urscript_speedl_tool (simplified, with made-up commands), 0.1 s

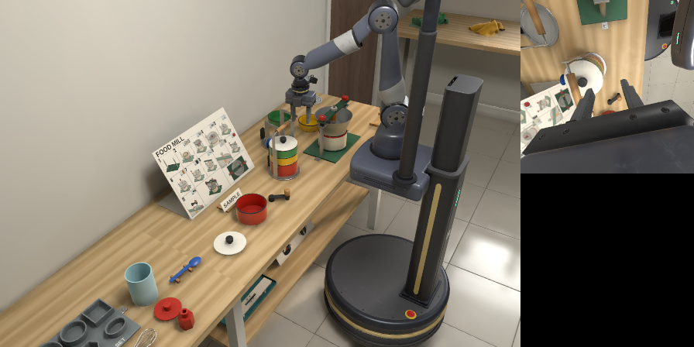R 113 910 1619, 1 100 0, 91 -1 -42, 50. Base. Camera 1182, -3 59 81, 100 5 0

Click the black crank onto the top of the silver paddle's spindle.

speedl(in_tool([-0.188, -0.079, -0.009, -0.03, 0.05, -1.75]), a=5)
rq_move(138)
set_base([0.000, 0.000, 0.00])
